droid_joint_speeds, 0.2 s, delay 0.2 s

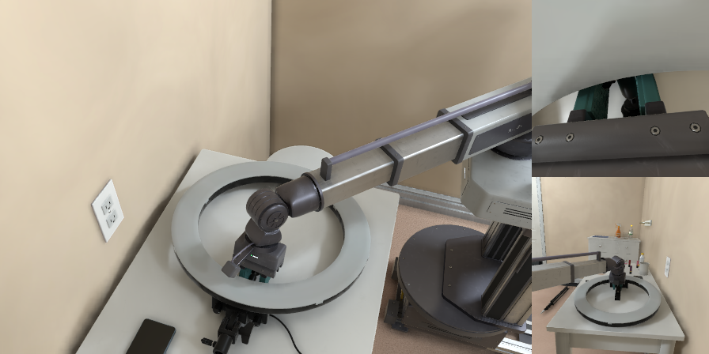R joints -45 160 160 12 -74 141, 566 573 784, 5 33 -94, 99 -13 1, 31. Torso joints 487. Camera 379 1099 1680, 21 -67 -72, -95 -30 1

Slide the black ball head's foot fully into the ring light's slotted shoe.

[0.00, 0.000, 0.000, 0.00, 0.00, 0.00, 0.44, 0.000]
